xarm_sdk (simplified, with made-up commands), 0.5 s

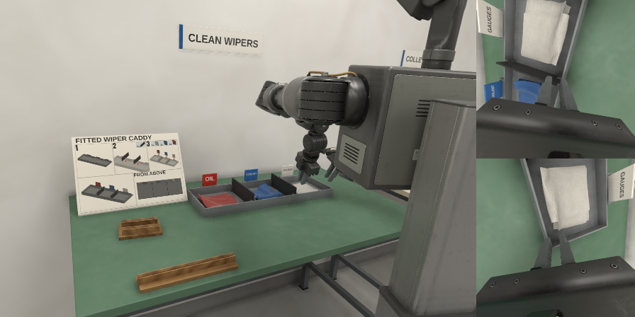R 668 -83 100, 33 24 -91, 87 29 39, 16. L 610 70 108, 40 1 -92, -88 -29 -38, 16. Base. Camera -665 578 583, 94 -16 -28, -15 -99 6
right.set_servo_cartesian([667.6, -83.1, 100.0, 156.6, -6.3, 111.0])
right.set_gripper_position(127)
left.set_servo_cartesian([610.1, 69.7, 107.8, -157.2, -6.3, -74.3])
left.set_gripper_position(127)
base.move(0.0, 0.0, 0.0)

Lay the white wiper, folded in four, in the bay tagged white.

right.set_servo_cartesian([602.2, -142.9, 162.1, 171.7, -6.8, 109.4])
left.set_servo_cartesian([513.7, 116.4, 163.7, -171.6, -6.8, -72.7])
